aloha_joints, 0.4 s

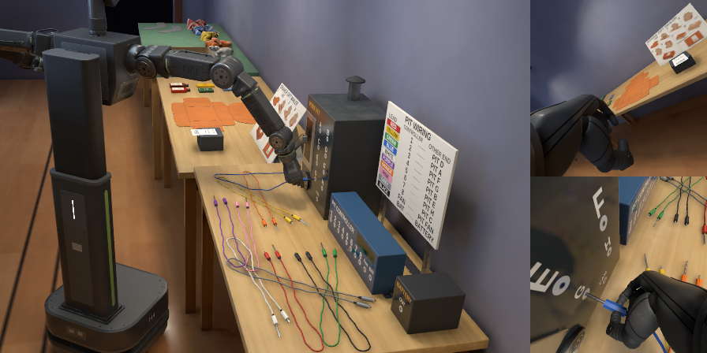R joints 17 97 -100 59 4 17 -116, 145 -795 96, 68 -8 -73, -66 -50 -56, 3, tips 14 27 90, 15 47 92, 5 38 53, -8 36 47, -19 35 42. L joints 75 128 -105 131 143 -19 -74, 299 402 247, 32 -14 -94, -85 40 -35, 13, tips 14 -21 91, 14 -58 91, 5 -37 62, -9 -34 56, -18 -33 50. Torso joints 836. Base. Camera -1698 -1346 994, 85 32 -42, 38 -92 5
[1.317, 2.238, -1.832, 2.290, 2.488, -0.335, -1.293, 0.16, 0.014, -0.021, 0.091, 0.014, -0.058, 0.091, 0.005, -0.037, 0.062, -0.009, -0.034, 0.056, -0.018, -0.033, 0.050, 0.304, 1.699, -1.737, 1.031, 0.064, 0.296, -2.029, 0.03, 0.014, 0.027, 0.090, 0.015, 0.047, 0.092, 0.005, 0.038, 0.053, -0.008, 0.036, 0.047, -0.019, 0.035, 0.042, 0.836, 0.000, 0.000, 0.000]

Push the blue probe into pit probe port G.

[1.315, 2.238, -1.830, 2.292, 2.487, -0.333, -1.292, 0.17, 0.014, -0.021, 0.091, 0.014, -0.057, 0.091, 0.005, -0.037, 0.062, -0.009, -0.034, 0.055, -0.018, -0.033, 0.049, 0.402, 1.655, -1.872, 0.922, 0.293, 0.423, -2.197, 0.00, 0.016, 0.039, 0.085, 0.017, 0.036, 0.084, 0.005, 0.038, 0.053, -0.008, 0.036, 0.048, -0.018, 0.035, 0.042, 0.836, 0.000, 0.000, 0.000]
